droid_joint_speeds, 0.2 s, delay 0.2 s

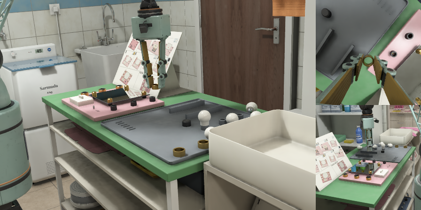R joints 31 26 118 -2 36 -60, 574 -338 115, 0 -2 -100, -50 87 -2, 33. Torso joints 51. Base. Camera -170 -1557 430, 50 82 -27, 84 -54 -7

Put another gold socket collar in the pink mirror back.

[-0.18, 0.10, 0.12, -0.04, -0.24, -0.20, 0.86, 0.000, 0.000, 0.000, 0.00]
